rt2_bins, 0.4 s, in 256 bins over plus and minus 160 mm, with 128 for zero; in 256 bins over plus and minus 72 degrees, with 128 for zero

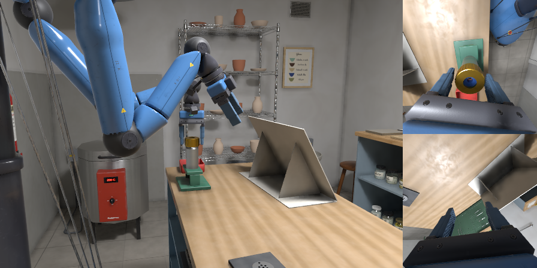R 451 -329 316, 47 -28 -84, 81 52 28, 70. L 548 -30 183, 0 0 -100, -66 75 0, 69. Base. Camera -271 -897 414, 70 70 -17, 70 -71 -1

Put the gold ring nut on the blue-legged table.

0 128 128 128 128 128 128 65 128 129 128 128 128 46 67 128 128 128
